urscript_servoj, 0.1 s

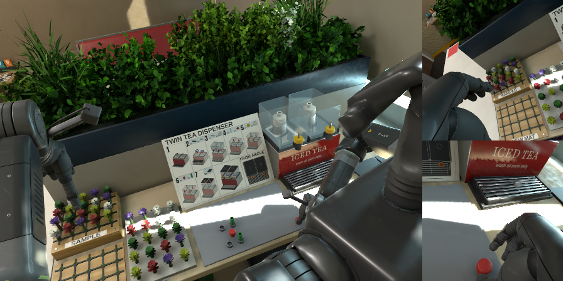R joints 70 28 -117 130 28 -111 172, 322 -133 850, 28 15 -95, 54 -84 3, 23, tips 15 21 125, 15 73 126, 7 44 74, -10 40 66, -21 39 60. L joints 10 114 21 94 111 -80 12, 377 464 1313, 0 0 -100, -100 0 0, 96, tips 15 12 123, 21 -106 124, 4 -106 125, -13 -107 122, -28 -104 102. Torso joints 344. Base. Camera -143 393 1670, 74 -36 -56, -51 -85 -13
servoj([1.2267, 0.4838, -2.0412, 2.2611, 0.4942, -1.9402, 3.0106]) # right
rq_move(195) # right
set_thumb([0.015, 0.021, 0.125]) # right
set_index([0.015, 0.073, 0.126]) # right
set_middle([0.007, 0.044, 0.074]) # right
set_ring([-0.010, 0.040, 0.066]) # right
set_little([-0.021, 0.039, 0.060]) # right
servoj([0.1750, 1.9895, 0.3598, 1.6327, 1.9349, -1.3995, 0.2040]) # left
rq_move(0) # left
set_thumb([0.015, 0.012, 0.123]) # left
set_index([0.021, -0.106, 0.124]) # left
set_middle([0.004, -0.106, 0.125]) # left
set_ring([-0.013, -0.107, 0.122]) # left
set_little([-0.028, -0.104, 0.102]) # left
set_torso([0.344])
set_base([0.000, 0.000, 0.0000])

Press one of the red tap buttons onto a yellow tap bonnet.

servoj([1.1937, 0.4793, -2.0642, 2.2230, 0.4532, -1.9144, 3.0146]) # right
set_index([0.016, 0.073, 0.126]) # right
set_middle([0.006, 0.044, 0.074]) # right
set_ring([-0.011, 0.040, 0.066]) # right
set_little([-0.021, 0.038, 0.060]) # right
